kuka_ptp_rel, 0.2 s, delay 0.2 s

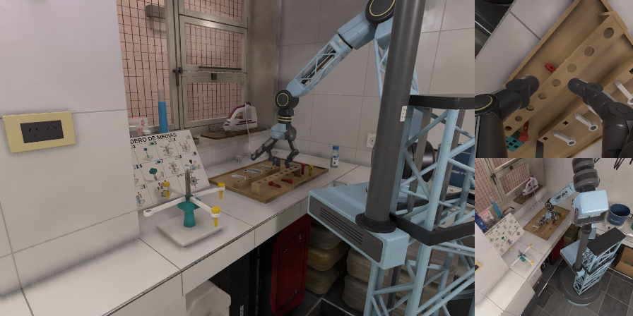R joints 33 23 52 124 -22 43 -34, 560 118 149, 0 6 -100, 39 92 6, 38, tips 0 -32 176, 30 125 157, 0 29 178, -30 123 159. Torso joints 501. Base. Camera -502 727 503, 90 -34 -27, -35 -94 1

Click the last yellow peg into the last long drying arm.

PTP_REL {A1 4.76, A2 3.25, A3 0.36, A4 -3.01, A5 -2.49, A6 2.06, A7 -11.88}
GRIP(37.7)
